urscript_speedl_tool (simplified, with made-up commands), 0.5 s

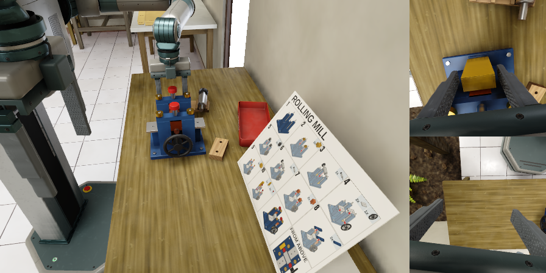R -219 285 316, 0 100 0, 2 0 100, 128. L -114 506 827, 0 100 0, 99 0 15, 72. Base. Camera 1424, 0 62 79, 100 0 0

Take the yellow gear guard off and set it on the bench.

right: speedl(in_tool([0.000, 0.000, 0.000, 0.00, 0.00, 0.00]), a=5)
right: rq_move(0)
left: speedl(in_tool([-0.001, 0.000, -0.012, 0.00, 0.00, 0.00]), a=5)
left: rq_move(157)
set_base([0.000, 0.000, 0.000])
